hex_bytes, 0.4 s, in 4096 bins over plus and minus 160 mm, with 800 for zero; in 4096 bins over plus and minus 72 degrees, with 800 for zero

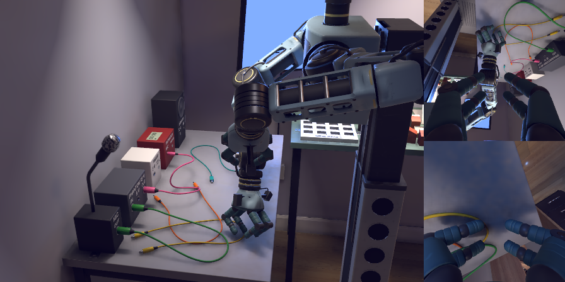R 76 710 946, -10 92 -39, 69 -22 -69, 27, tips 19 -21 108, 19 22 109, -19 22 109, -19 -22 109. L 69 423 872, 1 74 67, -100 0 1, 31, tips 19 24 131, 19 -23 131, -19 -23 131, -19 24 131. Base. Camera 717, -1 41 91, 100 2 0

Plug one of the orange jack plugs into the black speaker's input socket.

9E071872E800800800C04800800800800800800800800800800800800800800800800800800B99800800800800800800800800800800800800800800800
